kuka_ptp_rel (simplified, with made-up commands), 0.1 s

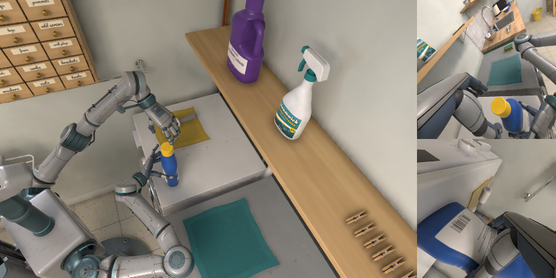R joints 101 49 85 138 -136 -99 38, 532 -80 115, 84 -52 -14, 53 85 0, 93, tips 18 -17 120, 23 94 122, 6 93 124, -11 98 121, -32 123 77. L joints 122 -2 120 31 -28 -125 14, 525 -77 325, 0 -1 -100, -16 99 -1, 74, tips 15 -3 122, 21 -92 122, 4 -93 123, -13 -92 119, -28 -92 103. Torso joints 631. Camera 200 -546 1056, 47 37 -80, 66 -75 5

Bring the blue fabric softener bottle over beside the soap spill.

R: PTP_REL {A1 -0.15, A2 -0.13, A3 -0.19, A4 -0.02, A5 -0.23, A6 -0.11, A7 0.21}
R: GRIP(80.4)
L: PTP_REL {A1 0.03, A2 -0.13, A3 0.00, A4 -0.30, A5 -0.01, A6 -0.05, A7 -0.12}
L: GRIP(73.9)
